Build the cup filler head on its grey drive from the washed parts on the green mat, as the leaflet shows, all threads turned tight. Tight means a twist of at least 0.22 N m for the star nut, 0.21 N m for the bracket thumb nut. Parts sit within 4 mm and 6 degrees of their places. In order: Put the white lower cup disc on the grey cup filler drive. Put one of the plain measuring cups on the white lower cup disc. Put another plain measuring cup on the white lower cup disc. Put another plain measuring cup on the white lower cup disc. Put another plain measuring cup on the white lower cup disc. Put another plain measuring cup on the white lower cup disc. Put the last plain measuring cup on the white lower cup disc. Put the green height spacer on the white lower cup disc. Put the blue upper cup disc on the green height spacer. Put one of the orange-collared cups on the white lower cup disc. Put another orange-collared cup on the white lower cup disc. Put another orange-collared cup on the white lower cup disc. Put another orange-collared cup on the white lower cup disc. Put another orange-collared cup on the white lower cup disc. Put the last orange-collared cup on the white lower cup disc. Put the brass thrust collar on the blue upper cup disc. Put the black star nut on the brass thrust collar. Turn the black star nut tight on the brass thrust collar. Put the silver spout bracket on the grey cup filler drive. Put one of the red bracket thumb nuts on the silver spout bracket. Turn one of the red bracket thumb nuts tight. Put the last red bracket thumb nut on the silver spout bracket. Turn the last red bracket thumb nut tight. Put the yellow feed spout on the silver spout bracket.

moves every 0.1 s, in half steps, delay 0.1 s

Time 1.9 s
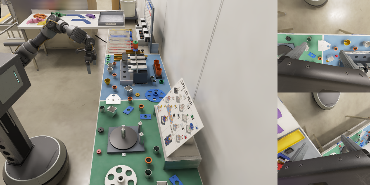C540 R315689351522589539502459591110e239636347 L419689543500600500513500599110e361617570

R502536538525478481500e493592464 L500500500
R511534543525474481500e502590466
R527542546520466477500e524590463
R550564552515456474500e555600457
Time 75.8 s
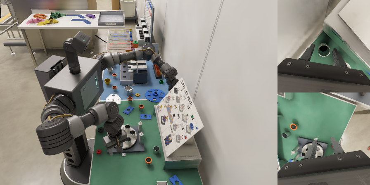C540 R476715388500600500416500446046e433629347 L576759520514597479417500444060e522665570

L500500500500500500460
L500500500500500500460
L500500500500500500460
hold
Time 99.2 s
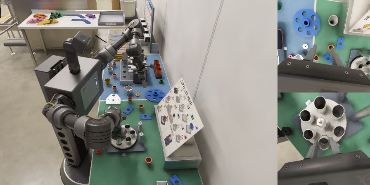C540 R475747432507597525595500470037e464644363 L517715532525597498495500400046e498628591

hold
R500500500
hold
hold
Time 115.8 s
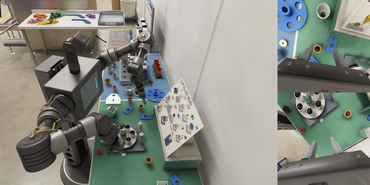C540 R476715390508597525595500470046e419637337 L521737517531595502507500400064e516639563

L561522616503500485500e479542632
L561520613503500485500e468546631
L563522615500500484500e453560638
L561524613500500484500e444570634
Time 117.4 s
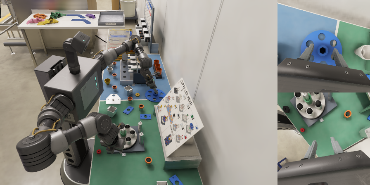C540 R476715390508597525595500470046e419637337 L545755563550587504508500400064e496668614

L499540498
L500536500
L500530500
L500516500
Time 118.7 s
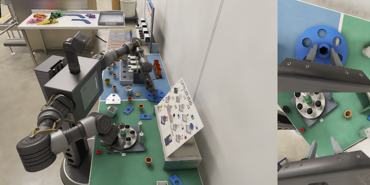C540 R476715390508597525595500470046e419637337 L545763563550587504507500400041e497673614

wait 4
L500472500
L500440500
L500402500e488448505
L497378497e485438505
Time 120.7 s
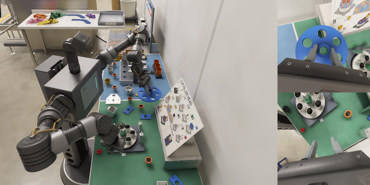C540 R476715390508597525595500470046e419637337 L523718508544587477453500412041e508632576

L429494379500538500500e493434373
L426494381500538500500e491452380
L423494384500538500500e497474386
L423494384498538501500e496486392
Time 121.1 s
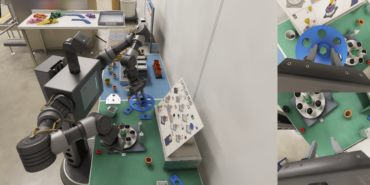C540 R476715390508597525595500470046e419637337 L510717486537587467434501425041e508623557

L423494384498540501500e492492396
L422496385498538501500e489498399
L422498385499538498500e489506399
L426502390499536498500e488514404
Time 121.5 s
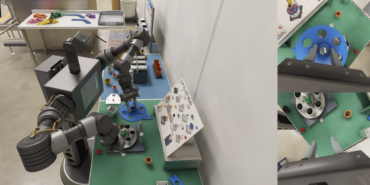C540 R476715390508597525595500470046e419637337 L493717460526587458414501448041e506621529

L433518402498532501500e492526412
L446536422498526501500e498538422
L465548451498518501500e506544439
L482548476500510500500
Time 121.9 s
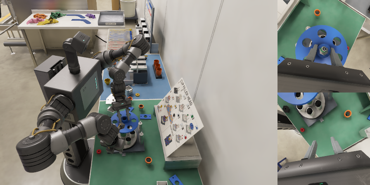C540 R476715390508597525595500470046e419637337 L481723444517587454406500465041e505628513

L496530493
L500510500
hold
hold
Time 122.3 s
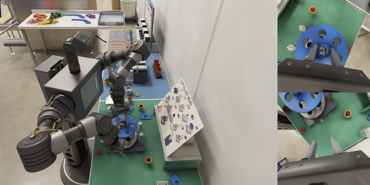C540 R476715390508597525595500470046e419637337 L481727443517587453406500467041e506631510

hold
L501500502
L500502503497500500500
L500504503
L500508503
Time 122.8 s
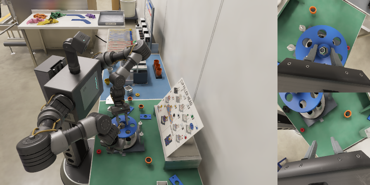C540 R476715390508597525595500470046e419637337 L481728443517586452406500467041e506632510

L500510500
L500510500
L500510500
L498510501
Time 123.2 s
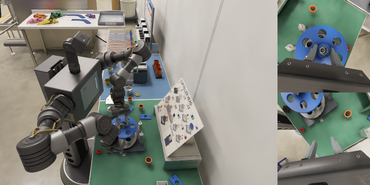C540 R476715390508597525595500470046e419637337 L481730443517586452406500467041e507634509

L498510501
L500510500
L500512500
L500512500
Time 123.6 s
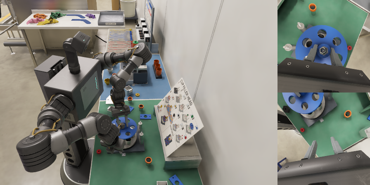C540 R476715390508597525595500470046e419637337 L481733443517586452406500467041e508636508

L498512501
L498510501
L498510501
L500510500
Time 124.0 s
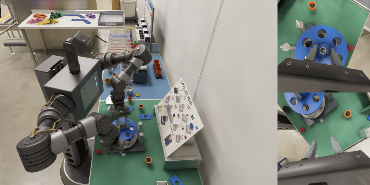C540 R476715390508597525595500470046e419637337 L481735443517586452406500467041e508638507

L500510500
L500510503
L500510503
L500512500
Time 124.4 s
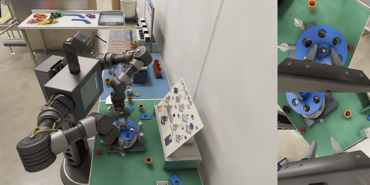C540 R476715390508597525595500470046e419637337 L481738443517586452406500467041e509641507

L500512500
L500510500
L498510501
L498510501
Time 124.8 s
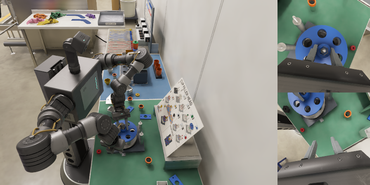C540 R476715390508597525595500470046e419637337 L481740443517586452406500467041e510643506

L500510500
hold
hold
L498500501500500500510
L500500500500500500509
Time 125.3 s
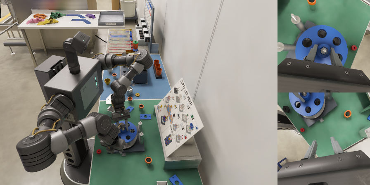C540 R476715390508597525595500470046e419637337 L481741443517586453406500467041e510645505

hold
hold
hold
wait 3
L501476504
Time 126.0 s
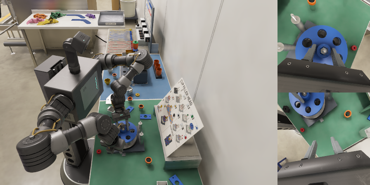C540 R476715390508597525595500470046e419637337 L481742443517586452406500467050e510645505

L503450513503500500512e487446525
L516432539508500503500e492428558
L528434571515500505500
L540466598519500507500
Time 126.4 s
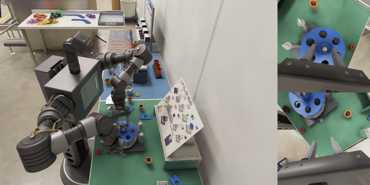C540 R476715389508597525595500470046e419637337 L482733446516588455406500467061e509636511

L547502615522500507500
L551526623523500509500
L550532621523500509500e524516601
L545534619523500509500e516516595
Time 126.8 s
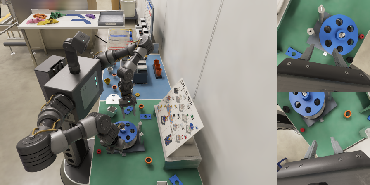C540 R476715390508597525595500470046e419637337 L493732471511595469406500467062e515634537

L545532619525500507500e511518591
L547532621526500509500e508522588
L550532621526500509500e504522584
L549536617523500509500e502526575
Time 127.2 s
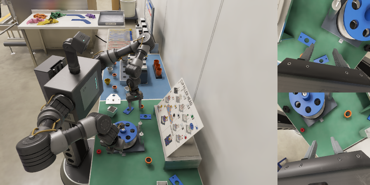C540 R476715390508597525595500470046e419637337 L502738495505599486406500467062e516638556

L542542609522500507500e503528564
L531542579517500504500e504528539
L518538548510500502500e506526516
L510524521e505518503
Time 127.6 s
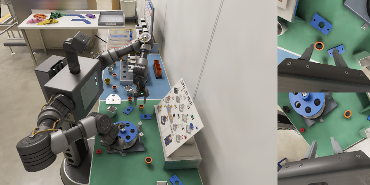C540 R476715390508597525595500470046e419637337 L509747514500600498406500467062e517644566

L502508506
hold
hold
L500500500
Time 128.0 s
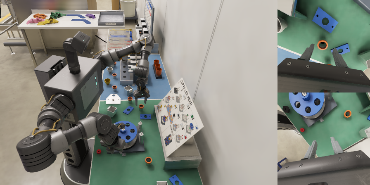C540 R476715390508597525595500470046e419637337 L510749516500600499406500467062e517644566

L503510500
L506526500e511538504
L507536502e514548507
L505536503e511546501
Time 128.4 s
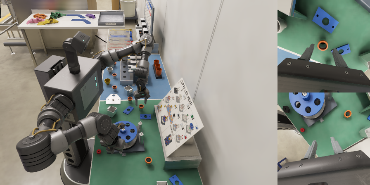C540 R476715390508597525595500470046e419637337 L511752516500600500406500467062e519650567

L503526503
L500512500
hold
hold
